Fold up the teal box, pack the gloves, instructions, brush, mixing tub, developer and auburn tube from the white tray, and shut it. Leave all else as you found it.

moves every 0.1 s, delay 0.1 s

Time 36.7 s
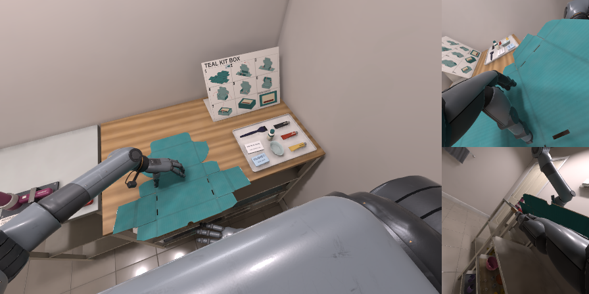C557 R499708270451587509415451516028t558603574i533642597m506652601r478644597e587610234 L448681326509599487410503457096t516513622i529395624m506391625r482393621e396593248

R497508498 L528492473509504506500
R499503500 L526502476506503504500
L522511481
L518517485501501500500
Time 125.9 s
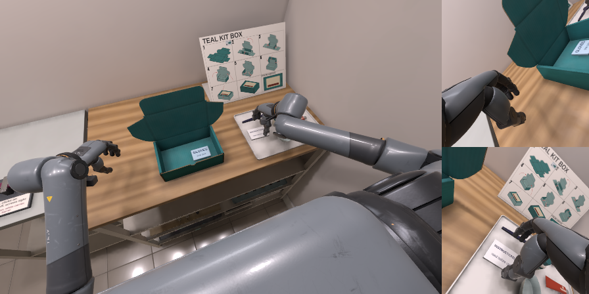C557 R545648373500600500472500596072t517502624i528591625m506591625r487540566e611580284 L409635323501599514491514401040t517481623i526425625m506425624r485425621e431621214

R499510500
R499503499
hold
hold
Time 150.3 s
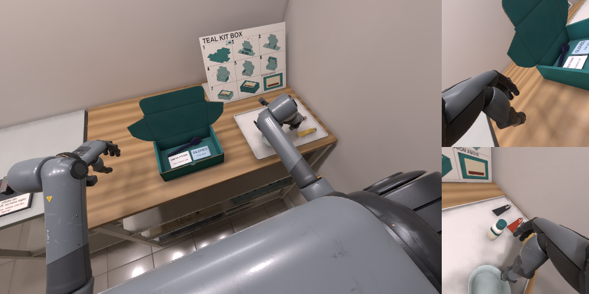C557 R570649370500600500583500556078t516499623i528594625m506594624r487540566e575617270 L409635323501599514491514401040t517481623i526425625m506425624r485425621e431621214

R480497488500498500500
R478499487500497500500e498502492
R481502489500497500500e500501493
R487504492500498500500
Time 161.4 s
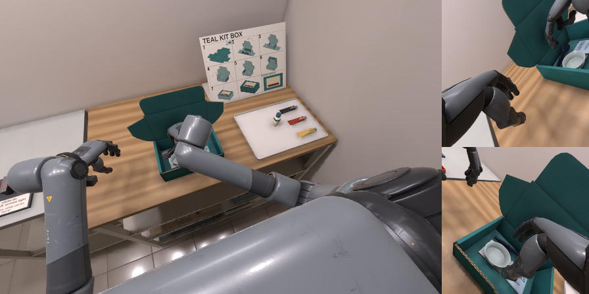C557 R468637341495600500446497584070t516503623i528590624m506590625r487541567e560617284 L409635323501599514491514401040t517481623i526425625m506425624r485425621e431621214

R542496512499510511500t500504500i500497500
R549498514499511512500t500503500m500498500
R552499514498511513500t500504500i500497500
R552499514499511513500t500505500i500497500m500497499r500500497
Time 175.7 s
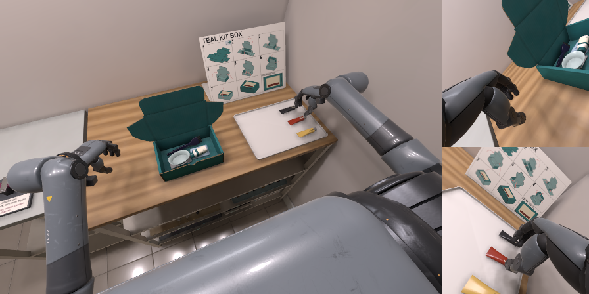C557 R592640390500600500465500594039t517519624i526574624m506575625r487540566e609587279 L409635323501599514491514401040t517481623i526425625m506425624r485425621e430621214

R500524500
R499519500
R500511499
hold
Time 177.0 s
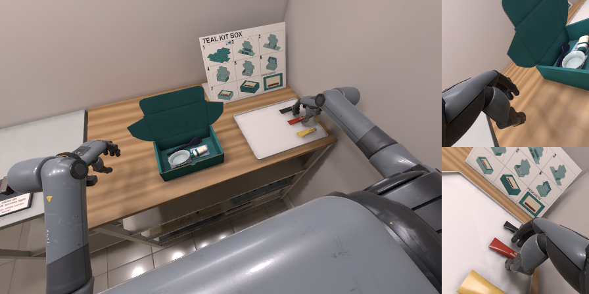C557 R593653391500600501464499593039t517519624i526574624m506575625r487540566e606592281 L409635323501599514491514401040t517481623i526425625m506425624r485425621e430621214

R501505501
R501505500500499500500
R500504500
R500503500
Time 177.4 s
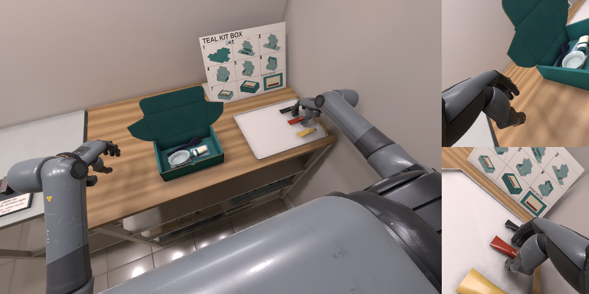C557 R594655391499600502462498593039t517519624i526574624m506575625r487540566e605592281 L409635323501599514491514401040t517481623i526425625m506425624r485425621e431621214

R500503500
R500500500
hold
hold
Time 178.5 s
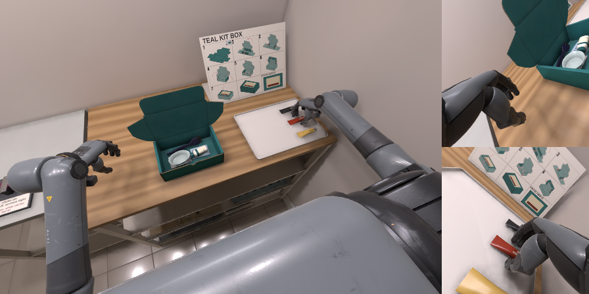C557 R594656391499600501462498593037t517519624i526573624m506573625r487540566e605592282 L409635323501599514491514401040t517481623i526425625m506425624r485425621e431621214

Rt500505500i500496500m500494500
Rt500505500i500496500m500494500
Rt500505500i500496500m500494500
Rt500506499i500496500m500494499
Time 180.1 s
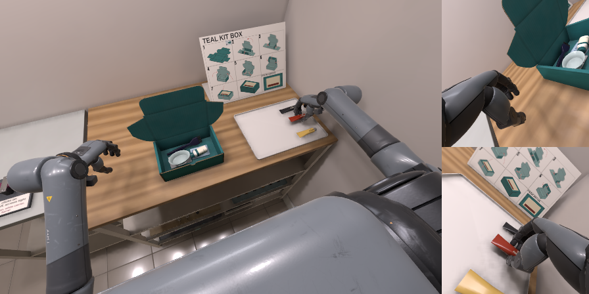C557 R594650391499600502462498593020t517526624i525564624m506561625r487540561e606591281 L409635323501599514491514401040t517481623i526425625m506425624r485425621e430621214

R500486500
R500496500
hold
hold
R499490499500499500500
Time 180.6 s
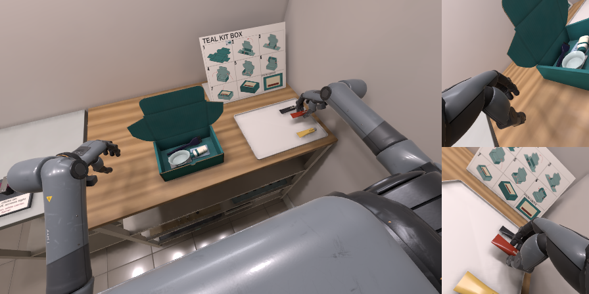C557 R594645391499600502462498593020t517526624i525564624m506561625r487541559e608589280 L409635323501599514491514401040t517481623i526425625m506425624r485425621e430621214

R497480498500497500500
R493478496500497500500
R487482494500497500500
R476487489500495500500
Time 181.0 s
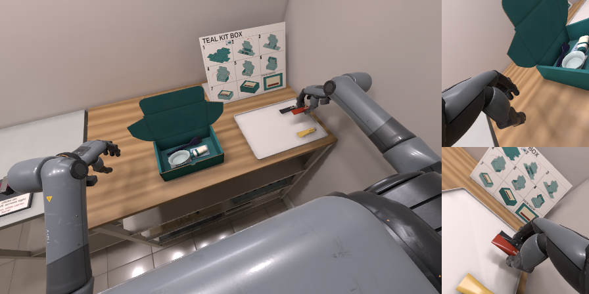C557 R591638390499600502459498591020t517526624i525564624m506561625r487541559e609586280 L409635323501599514491514401040t517481623i526425625m506425624r485425621e430621214

R466491483500494500500
R458494479500494500500
R453497476500493501500
R451499475499493501500
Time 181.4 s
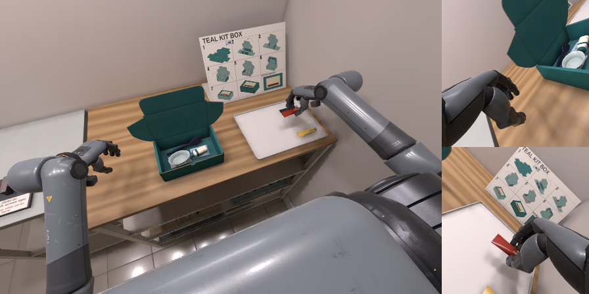C557 R575635383500600502451498587020t517526624i525564624m506561625r487541559e611586276 L409635323501599514491514401040t517481623i526425625m506425624r485425621e430621214

R451499476499493500500
R451499476499493500500
R451499476500493500500
R451498476500493501500
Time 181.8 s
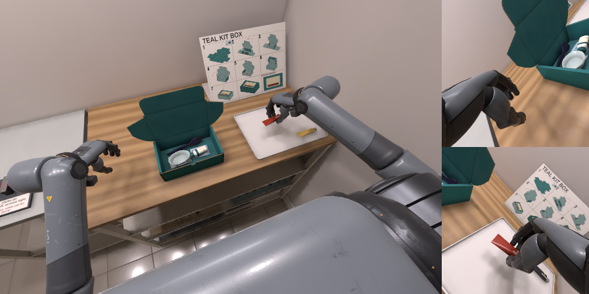C557 R554634372500600501442499582020t517526624i525564624m506561625r487541559e610589273 L409635323501599514491514401040t517481623i526425625m506425624r485425621e430621214

R451498476500494501500
R451499475499494500500
R451499476499493500500
R451499477500493500500
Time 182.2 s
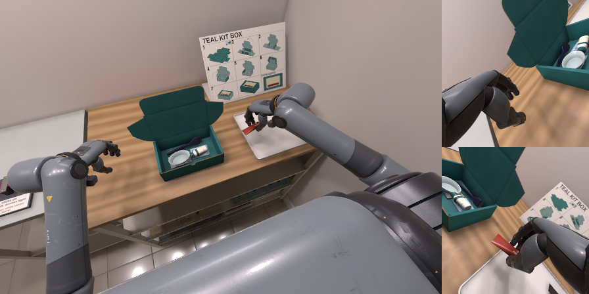C557 R532634361500600501435500576020t517526624i525564624m506561625r487541559e607593274 L409635323501599514491514401040t517481623i526425625m506425624r485425621e430621214

R450499479500495500500
R450499481500497500500
R449499482500497501500
R447500484
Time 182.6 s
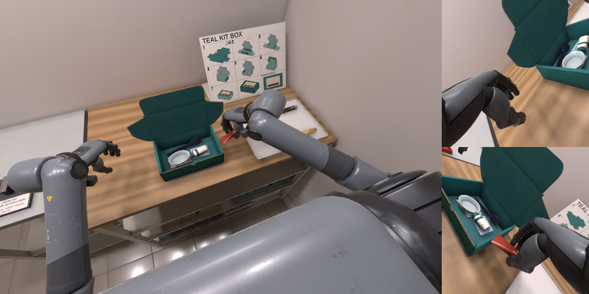C557 R510634353500600501430500571020t517526624i525564624m506561625r487541559e599600280 L409635323501599514491514401040t517481623i526425625m506425624r485425621e430621214

R447501485
R447501486
R447500486
R448500486
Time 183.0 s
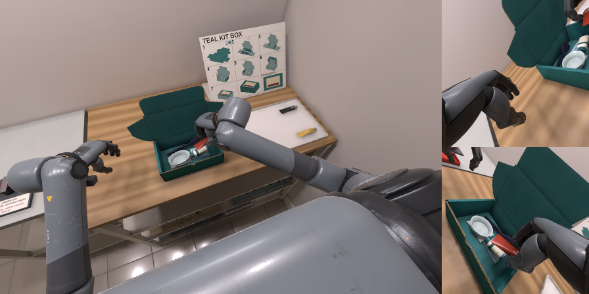C557 R487634347499600501429499571020t517526624i525564624m506561625r487541559e584607288 L409635323501599514491514401040t517481623i526425625m506425624r485425621e431621214

R449501486500499500500
R457506488
R467511491t499506499
R480518494
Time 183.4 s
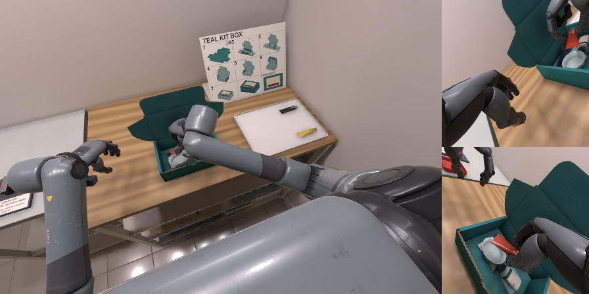C557 R467636341500600500429500570020t517526624i525564624m506561625r487541559e567612293 L409635323501599514491514401040t517481623i526425625m506425624r485425621e431621214

R491522497
R498523499
R500519500t500505499i500498500m500497499
R500511500t500502500i500499500m500499500
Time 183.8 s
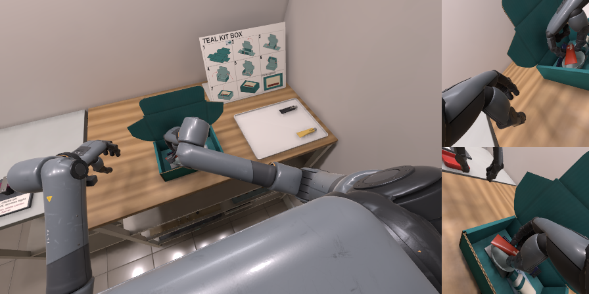C557 R463646341500600500429500570020t516526624i525564624m506561625r487541559e562613292 L409635323501599514491514401040t517481623i526425625m506425624r485425621e430621214

R500504500t500499500i500501500m500501500
Rt500499500i500502500m500501500
Rt500498500i500503500m500502500
Rt500497500i500503500m500503500
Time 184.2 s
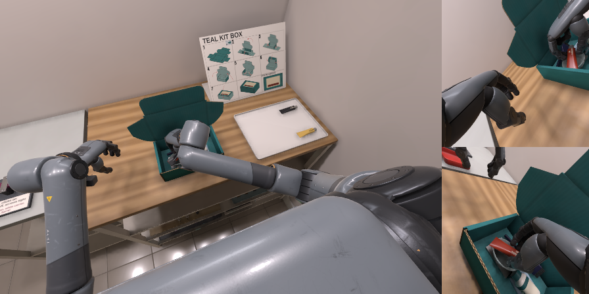C557 R463648341500600500429499570023t516524624i525565624m506562625r487541559e563614291 L409635323501599514491514401040t517481623i526425625m506425624r485425621e431621214

Rt500496500i500505500m500509500r500499503
Rt501498500r500499505
Ri500503500m500506499r500499505
Rt500501500r500500504
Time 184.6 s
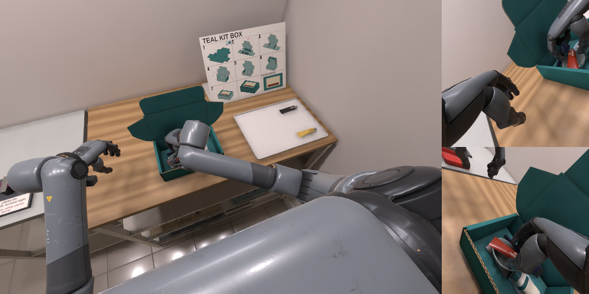C557 R463648341499600500429499570032t517521624i526570624m506571625r487540563e563614291 L409635323501599514491514401040t517481623i526425625m506425624r485425621e431621214

Ri500501500
Rr500500502
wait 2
R501491500
R503481501
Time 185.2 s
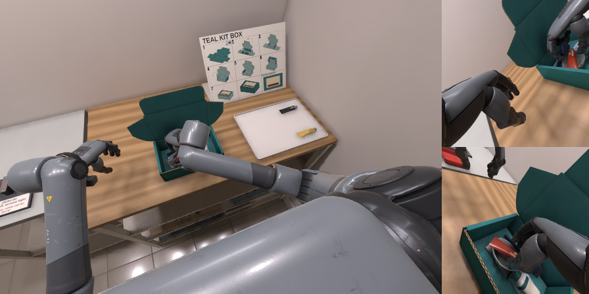C557 R463648341499600500429499570033t516522624i526571624m506572624r487540567e563614291 L409635323501599514491514401040t517481623i526425625m506425624r485425621e431621214

R507477502
R511477503499500501500
R520481504497500503500e518494502
R530487505495500504500t500499500i500501500 L501499501
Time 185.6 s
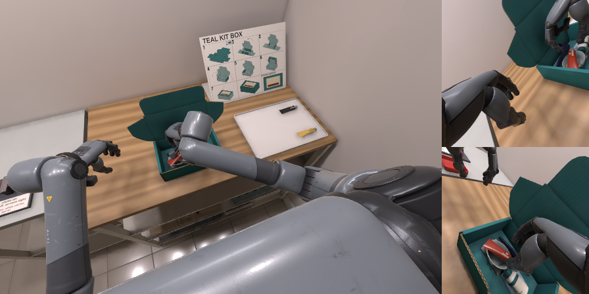C557 R465638341499600500429499570033t516522624i526571624m506572624r487540567e565613292 L409635323501599514491514401040t517481623i526425625m506425624r485425621e431621214

R540492507494499505500 L502493504500498500500
R548495509493499506500i500501500m500501500 L503485508499496500500
R552496509492499507500 L505477512499494500500
R553496509491499508500t500499500i500501500 L506471516499492500500t500501500i500499500m500499500r500499500e493498523
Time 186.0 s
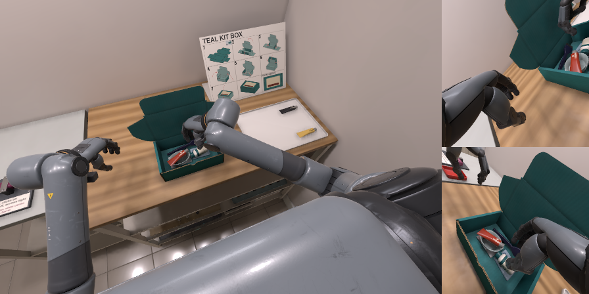C557 R482634344491599492428499570034t516521624i526572624m506572624r487540567e580609289 L410632325501599514494514401040t517481623i526425625m506425624r485425621e430621217

R552496510492499508500m500501500 L508465520499490500500e491496531
R552496511492499507500t500498500i500501500 L510460523499489499500i500499500m500499500r500499500e488492537
R550494515491499507500e524484489 L516459525498488499500t500501500e489489541
R546492521491499508500i500501500m500501500e515487496 L522462524498487500500t500501500i500499500m500499500r500499500e486486540
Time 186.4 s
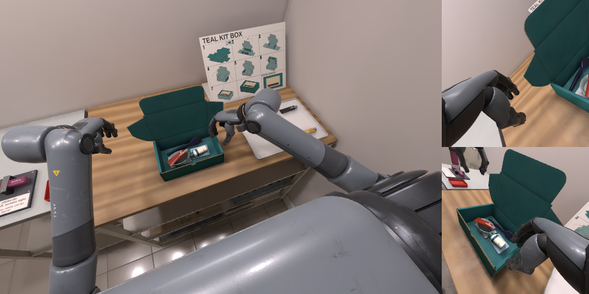C557 R505632347480596480427499568036t516521624i526573625m506573624r487540567e597601280 L413617333499599512508512401041t517482623i526424625m506424624r485424621e427619230

R540489529491498508500e507490508 L530467523498487500500e493486540
R532486534491498507500i500501500m500501500 L535471522499488500500e497484539
R521483538492499507500 L540478521499490499500e494482535
R511483541492499507500t500499500i500501500m500501500 L542485520499493499500t500498500i500502500m500502500r500502500e498482531
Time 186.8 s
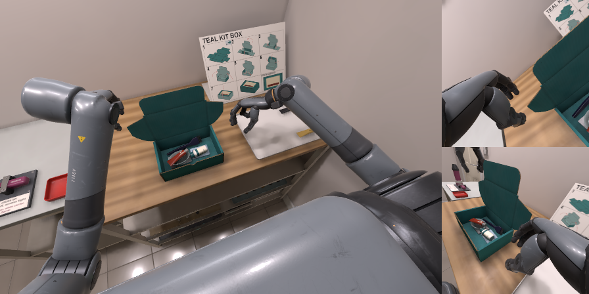C557 R522627358469589467425499566038t516519624i526574625m506574624r487540567e600597283 L426602343497600508527509404043t517483623i526423625m506423625r485423621e423613248

R499485540492498507500 L544493519t500494500i500503500e500484527
R489486538492499507500t500498500i500501500m500501500 L546499518500499499500t500498500i500502500r500502500e501485523
R480488535493499506500 L545502517t500497500i500502500m500501500r500502500e500484522
R473489533494499506500i500501500m500501500 L543502516t501490498i500506499m500504499r500504500e501483522
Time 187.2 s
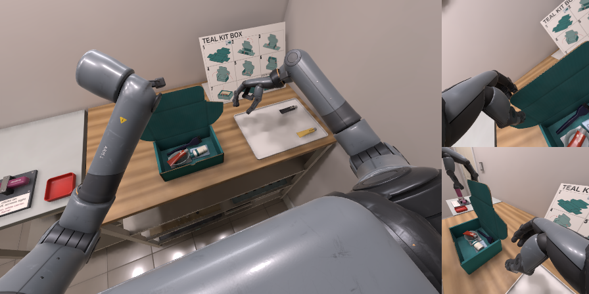C557 R523619375460580456424498565040t516519624i526575625m506575624r487540567e591594299 L446598351497600507534507406037t517479623i526426625m506425624r485425621e423605260

R472492526495499505500 L537502513t500498500i500504500m500504500e500483520
R474495518496500503500 L530502511t500495500i500503500m500502500r500505500e502486516
R475499507498500502500 L523501508t499502501i500500501m500501501r500502500e501488513
R474502497499500501500 L519500506t500498500i500504500m500504500r500505500e499489511
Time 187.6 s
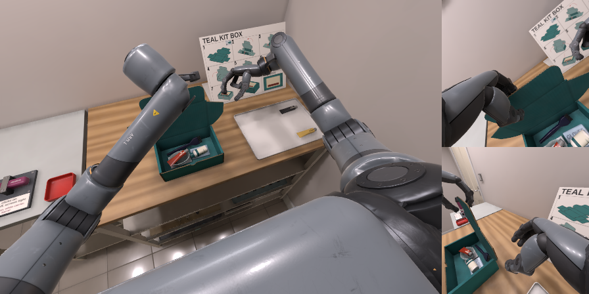C557 R511615387455573448423497564042t516518624i526576625m506576624r487540567e578590312 L462599357497600507534507406029t517475623i526430624m506429624r485429621e424598269

R473505491 L516500505t500498500m500505500e500491509
R473506490 L514501505t500497500i499505500m500505500r500505500e500491508
R477505491 L514501505t500497500i500504500m500505500r500504500e498488509
R483504493 L512501505t500497500i500504500m500504500e497487509
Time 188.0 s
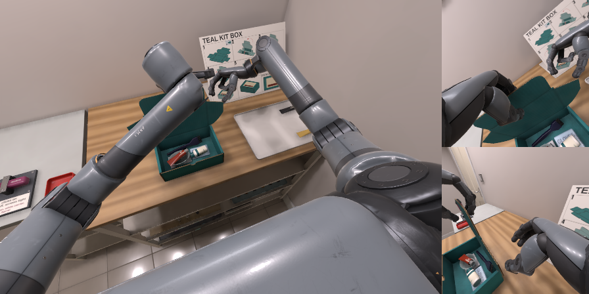C557 R499617385454572447423497564042t516518624i526576625m506576624r487540567e573592313 L470599360497600507534507406022t517472623i525434625m506433625r486434621e424593274

R491502497 L508500503t500498500i500502500m500501500e498492505
Lt501489497i499506498m500503499
Lt500499500i500501500m500501500
Lt500494498i500504499m500503499r501506500
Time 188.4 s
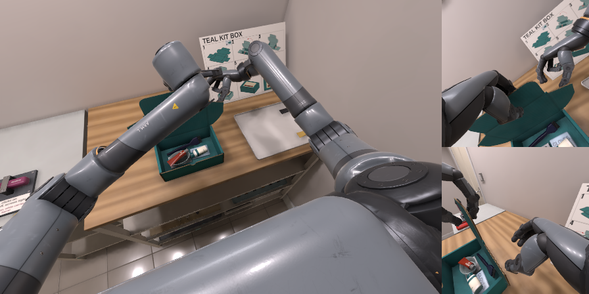C557 R495618383454572448423497564042t516518624i526576625m506576624r487540567e572594312 L473599362497600507534508406014t517468623i525438624m506437624r486437621e423590276

Lt501488497i499508498m500505499
Lt502478491i499514495m500507497
Lt502481492m500506498r500503500
Lt502483492i499512495m500505498r500505498
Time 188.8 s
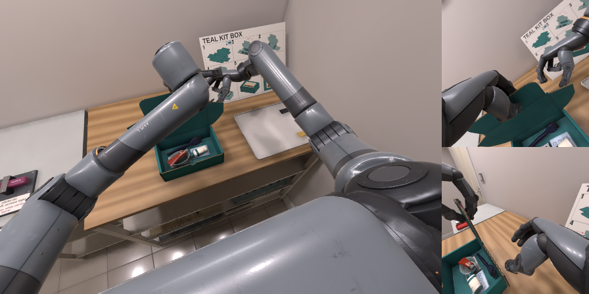C557 R495618383454572448423497564042t516518624i526576625m506576624r487540567e572594312 L473600362497600507534507406000t518458620i524444623m506442623r486442621e423590276

Lt502484493i499513495
Lm500505498r500505498
Lt503483493i499513495m500505499
Lt503482492i499514495m500505499
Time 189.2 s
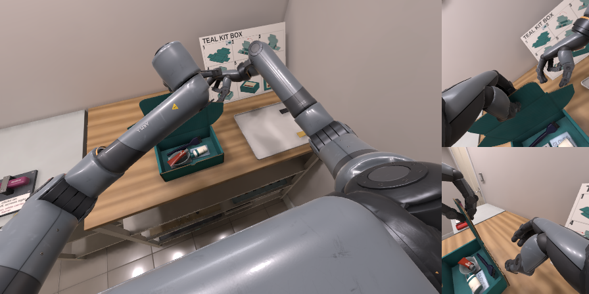C557 R495618383454572448423497564042t516518624i526576625m506576624r487540567e572594312 L473600362497600507534508406000t517458620i524444623m506443623r487443621e423590276

R500500498 L500500499m500506498
R503498491 L502500494503500502500
R506497485500500501500t501499500i500501500m500501500 L504502489506500503500
R507498481500501502500 L503505491
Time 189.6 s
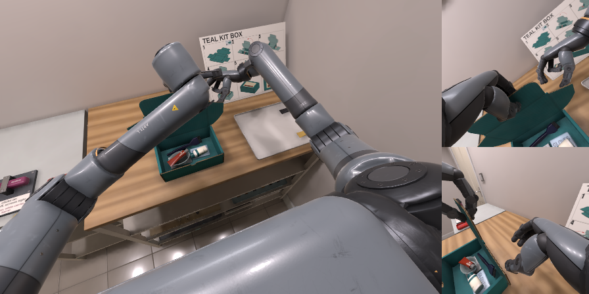C557 R495618381454572448423497564042t516518624i526576625m506576624r487540567e573594311 L473599361496600509534510406000t517458621i524445624m506444623r487444621e423590275

R506500480499501502500t501497500i500502500m500502500 L501508496
R502501480497501502500i500502500m500502500 L500509500500500500500
R497502480497501502500t501494500i500502500
R493502481497502502500t501492500i500502500m500502500
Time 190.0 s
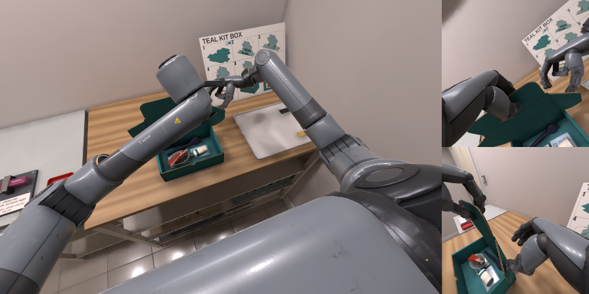C557 R497618374451570448424496565042t516519623i526578625m506578624r487540567e579598305 L474600359495599514534515407000t517458621i524445624m506444623r487444621e421592274

R490502483497503502500t502493500i500501500m500500501
R487501486497504503500i500499500m500499500
R485501488497506503500t502502501i500497500m500497500
R487501492497508503500t501506500i500498500m500498499
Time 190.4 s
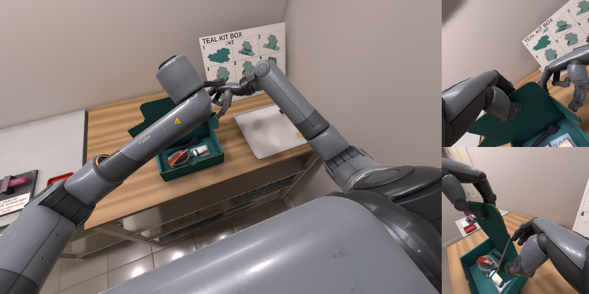C557 R493618366447566448427496569050t516513623i526579625m506579625r487540567e581602299 L474600359495599514533515407000t517458621i524445624m506444623r487444621e421592274

R490501496498509502500t501514499i500495500m500495499r500500497
R492501499498510502500t502517497i500494499m500493498
R494501500498510502500t501509499i500497500m500497500r500500497
R495501501499509502500i500498500m500498500r500500497
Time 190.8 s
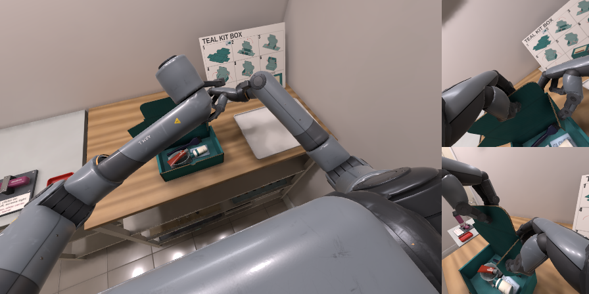C557 R489618363438563453437496578036t516521623i526574624m506573624r487540565e582605294 L474600359495599514534515407000t517458621i524445624m506444623r487444621e421592274

R496501501499508501500i500498500r500501498
R496501501499508501500t501503500m500498500r500501500
R497501501499509502500t501504500i500498500m500498500 Lt504481492i499514494r500503499
R497501501499509502500i500498500m500498500
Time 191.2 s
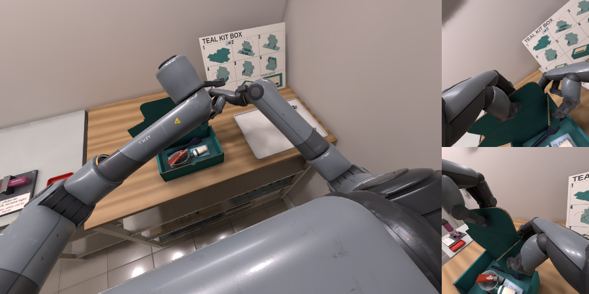C557 R487618363431561461448496585030t516524623i526571624m506571624r487541562e583607289 L474600359495599514534515407000t517458621i524445624m506444623r487444621e421592274

R497501502499509501500t501504500i500498500m500498500
R497501502499509501500i500498500m500498500
R497501502499509502500t501504500i500498500m500498500
R497501502499508502500i500498500m500498500
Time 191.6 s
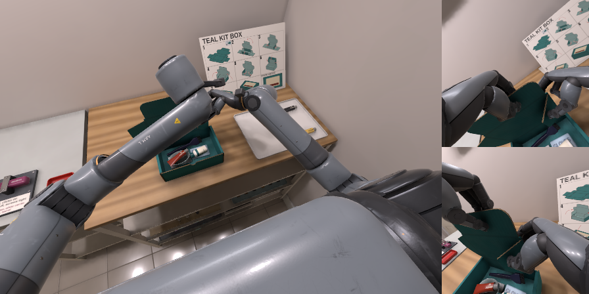C557 R486618364425559470460496592026t516527623i526569624m506569624r487541563e582610284 L474600359495599514534515407000t517458621i524445624m506444623r487444621e421592274

R498501502499508501500t501504500i500498500m500498500
Rt501504499i500498500m500498500
R499501501500502500500i500498500m500498500
Rt501504499i500498500m500498500r500499500
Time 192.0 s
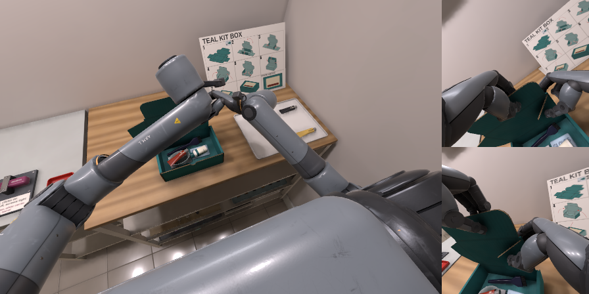C557 R485618364421557477470496595021t516529623i525567624m506566624r487541563e581613280 L474600359495599514533515407000t518458621i524445624m506444623r487444621e421592274

R499501502m500498500
Ri500499500
Rt502504500i500499500m500499500
Rt502506499i500498499m500498499
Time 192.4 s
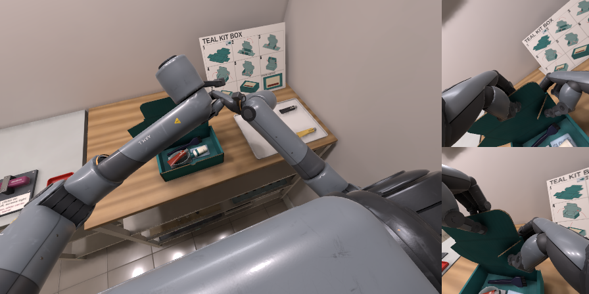C557 R485618364421557478471496596018t516530623i525565624m506564624r487540563e580613279 L474600359495599514533515407000t518458621i524445624m506444623r487444621e421592274

Rt502507499i500497500r500500499
Rt501508498i500497499m500497499
Rt501508498i500497500r500501499
Rt501508498i500497499m500497500
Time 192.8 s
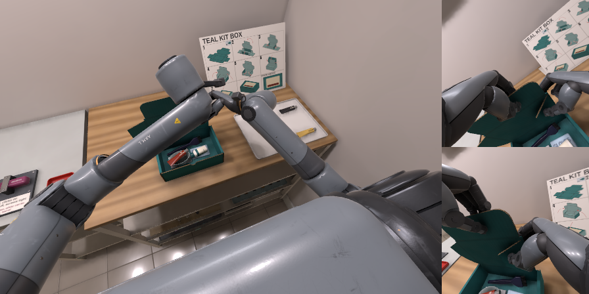C557 R485618364421557478471496595013t516533622i525562624m506562623r487540562e580613279 L474600359495599514533515407000t518458621i524445624m506444623r487444621e421592274

R500501502t501508498m500496500r500501499
Rt501509498i500497499m500495499r500501498
Rt501509497i500496499m500495498r500500497
Rt501509497i500495499m500494498r500500497
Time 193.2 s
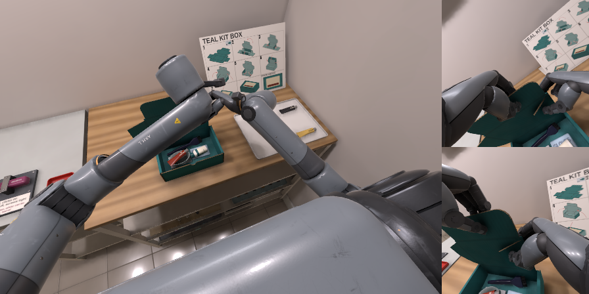C557 R485618364421557478471496596006t517537622i525560623m506560623r487542561e580613279 L474600359495599514533515407000t518458621i524445624m506444623r487444621e422592274

Rt501509497i500494499m500493498 Li499515493
Rt501509497m500493497r500501499
Rt501511496i499494498m500492497r500501499
Rt502512496i499493498m500491497
Rr500500499 L500507501
R502501500t502515495i499492498m500491496r500500499 L500505501
